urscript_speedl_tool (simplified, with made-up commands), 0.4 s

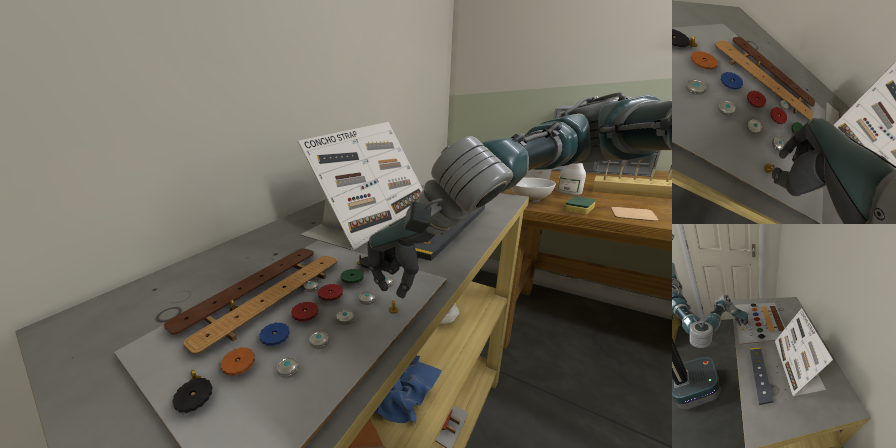R 68 296 436, 0 100 0, -76 0 65, 7, tips 15 31 124, 15 63 125, 6 44 74, -10 40 66, -21 39 59. Base. Camera 352, -3 37 93, 100 9 0

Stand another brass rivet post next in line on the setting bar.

speedl(in_tool([-0.001, 0.000, 0.018, 0.00, 0.00, 0.00]), a=5)
rq_move(235)
set_thumb([0.000, 0.000, 0.000])
set_index([0.000, 0.000, 0.000])
set_middle([0.000, 0.000, 0.000])
set_ring([0.000, 0.000, 0.000])
set_little([0.000, 0.000, 0.000])
set_base([0.000, 0.000, 0.000])
